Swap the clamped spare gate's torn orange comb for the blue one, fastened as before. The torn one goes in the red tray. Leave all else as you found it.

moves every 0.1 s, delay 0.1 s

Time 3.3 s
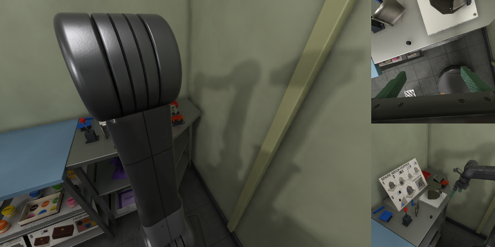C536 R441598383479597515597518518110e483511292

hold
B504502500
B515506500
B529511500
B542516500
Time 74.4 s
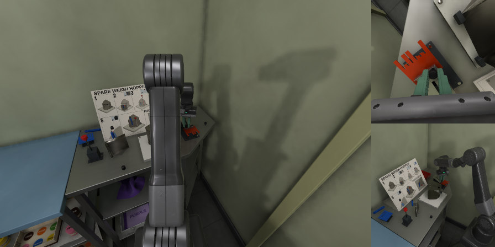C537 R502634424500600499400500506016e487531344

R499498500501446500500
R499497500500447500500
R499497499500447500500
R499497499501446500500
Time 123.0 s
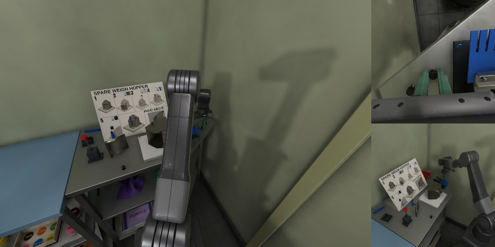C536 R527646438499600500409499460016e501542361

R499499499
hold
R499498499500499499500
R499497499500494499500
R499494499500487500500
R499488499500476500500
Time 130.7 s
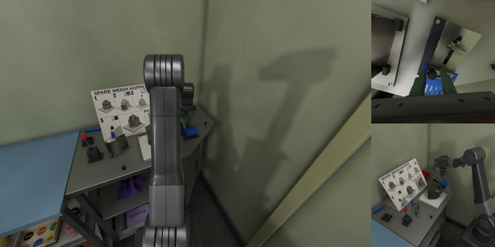C536 R503632425499600500558500581027e489529345

R500499499500440499500
R500499499500440500500
R500499499500440500500
R500500499500441500500
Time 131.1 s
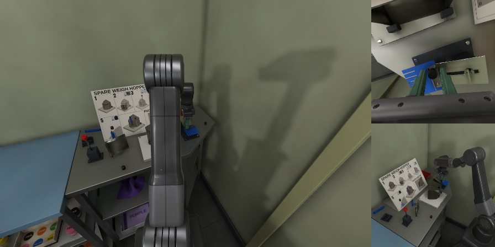C537 R502635424500600500473500596027e488531345

R499499499501441500500
R499499498501440500500
R500499498500440500500
R500499499500441500500
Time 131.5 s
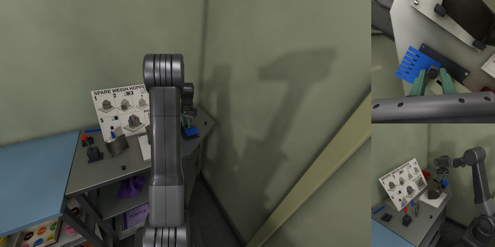C537 R502635424500600500408500539027e488531344

R500499499500441500500
R500499499500440499500
R500499499500440499500
R499500499500440500500
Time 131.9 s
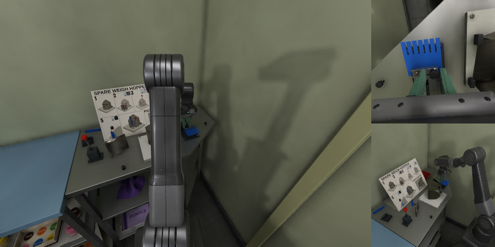C537 R502635424500600500412500453027e488531344

R499499499500440500500
R500499499501441500500
R500499499501441500500
R500499498500440500500
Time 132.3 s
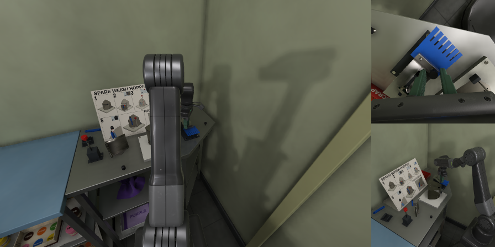C536 R503632425500600500483500402027e489528345

R500499498500440500500
R500499499500441500500
R500499499500441500500
R499500499501442500483
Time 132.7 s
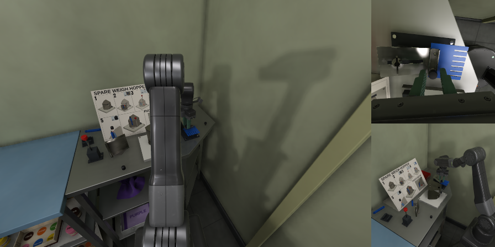C537 R503634424500600499566500425027e488531344

R499500499501453500500
R500499499500467500500
R500499499500482500500
hold
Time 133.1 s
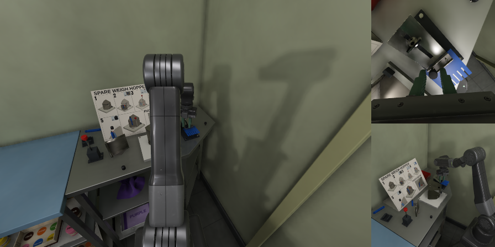C537 R502635424500600500597500477024e488531344

hold
hold
R500499499500500500493
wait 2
R500499499500512500500
R500499499500526500500
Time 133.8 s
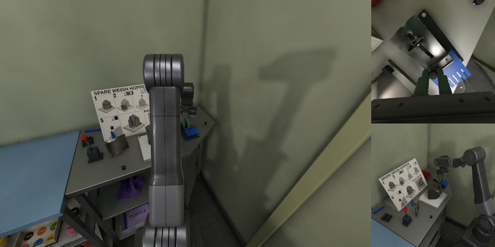C536 R503632425500600500597500478016e489528345

R500499499500542500500
R500499499500553500500
R500499499500558500500
R500499499500560500500
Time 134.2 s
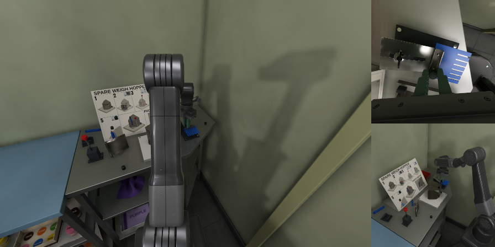C536 R503632425500600500563500422016e489528345

R500499499500560500500
R500499499500560500500
R500499499500560500500
R500499499500559500500
